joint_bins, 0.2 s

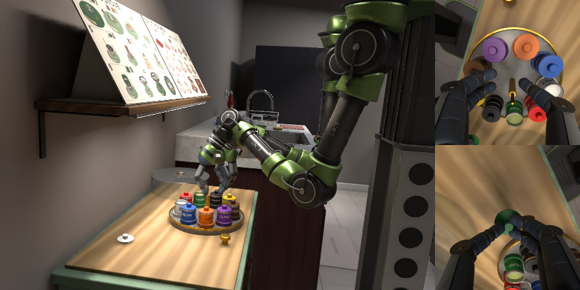R joints -9 -6 123 -25 -85 -144, 457 -210 94, 0 0 -100, -85 53 0, 5, tips 0 -12 144, 12 11 146, -12 9 146. L joints -35 10 111 -33 -100 -140, 466 24 129, -10 9 -99, 94 33 -6, 33, tips 0 26 145, 12 -24 147, -12 -25 147. Torso joints 651. Base. Camera 294 1088 477, 15 -97 -18, -99 -16 5

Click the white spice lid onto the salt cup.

115 141 119 121 119 136 0 128 128 128 128 128 128 128 128 128 148 136 117 137 139 115 67 128 128 128 128 128 128 128 128 128 128 128 128 128
